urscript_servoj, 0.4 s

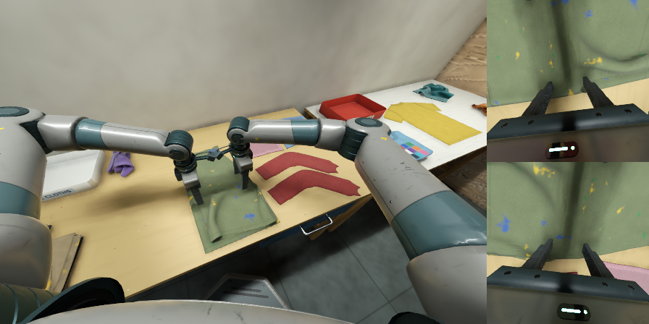R joints 80 9 -94 95 -100 85 -31, 548 57 830, 0 0 -100, 89 46 0, 77. L joints 88 48 -107 128 77 -77 18, 462 223 830, -1 0 -100, -89 -45 1, 76. Torso joints 683. Base. Head 5 48. Camera 135 9 1406, 66 6 -75, 9 -100 0
servoj([1.4006, 0.1634, -1.6394, 1.6635, -1.7516, 1.4890, -0.5351]) # right
rq_move(102) # right
servoj([1.5338, 0.8424, -1.8656, 2.2307, 1.3525, -1.3352, 0.3145]) # left
rq_move(103) # left
set_torso([0.683])
set_base([0.000, 0.000, 0.0000])
set_head([0.0889, 0.8381])

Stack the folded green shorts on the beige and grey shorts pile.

servoj([1.3962, 0.1635, -1.6430, 1.6627, -1.7583, 1.4837, -0.5350]) # right
servoj([1.5277, 0.8432, -1.8678, 2.2301, 1.3431, -1.3315, 0.3162]) # left
set_base([0.000, 0.000, -0.0001])
